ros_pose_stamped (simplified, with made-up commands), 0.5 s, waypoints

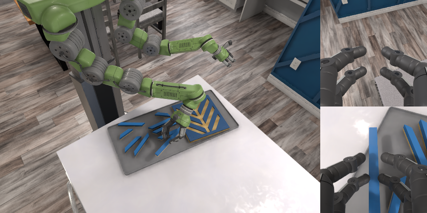R 574 -105 93, -1 -73 -68, -100 1 0, 21, tips 18 -19 147, 18 19 147, -18 14 145, -18 -14 145. L 536 547 124, 43 61 -67, 82 -58 0, 21, tips 18 19 146, 18 -19 147, -18 -19 147, -18 19 147. Base. Camera 893 -578 1108, -38 47 -80, 77 63 1
right_pose: {position: {x: 0.5741, y: -0.1047, z: 0.0926}, orientation: {x: 0.644, y: -0.653, z: 0.281, w: 0.282}}
right_gripper: {position: 0.0215}
right_thumb: {thumb_x: 0.0184, thumb_y: -0.0189, thumb_z: 0.1467}
right_index: {index_x: 0.0184, index_y: 0.0186, index_z: 0.1467}
right_middle: {middle_x: -0.0184, middle_y: 0.0138, middle_z: 0.1453}
right_ring: {ring_x: -0.0184, ring_y: -0.0136, ring_z: 0.1454}
left_pose: {position: {x: 0.5359, y: 0.5472, z: 0.1242}, orientation: {x: -0.811, y: -0.421, z: -0.361, w: 0.187}}
left_gripper: {position: 0.0212}
left_thumb: {thumb_x: 0.0184, thumb_y: 0.0186, thumb_z: 0.1463}
left_index: {index_x: 0.0184, index_y: -0.0186, index_z: 0.1468}
left_middle: {middle_x: -0.0184, middle_y: -0.0186, middle_z: 0.1468}
left_ring: {ring_x: -0.0184, ring_y: 0.0186, ring_z: 0.1466}
base: {forward: 0.0000, left: 0.0000, turn_left: 0.000}

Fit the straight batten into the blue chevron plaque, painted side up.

right_pose: {position: {x: 0.5908, y: 0.0279, z: 0.0933}, orientation: {x: 0.804, y: -0.439, z: 0.351, w: 0.193}}
right_gripper: {position: 0.0221}
right_thumb: {thumb_x: 0.0184, thumb_y: -0.0191, thumb_z: 0.1470}
right_index: {index_x: 0.0184, index_y: 0.0189, index_z: 0.1468}
right_middle: {middle_x: -0.0184, middle_y: -0.0028, middle_z: 0.1377}
right_ring: {ring_x: -0.0184, ring_y: 0.0030, ring_z: 0.1377}
left_pose: {position: {x: 0.5367, y: 0.5473, z: 0.1239}, orientation: {x: -0.811, y: -0.422, z: -0.361, w: 0.186}}
left_thumb: {thumb_x: 0.0184, thumb_y: 0.0187, thumb_z: 0.1463}
left_index: {index_x: 0.0184, index_y: -0.0185, index_z: 0.1469}
left_middle: {middle_x: -0.0184, middle_y: -0.0186, middle_z: 0.1469}
left_ring: {ring_x: -0.0184, ring_y: 0.0185, ring_z: 0.1467}
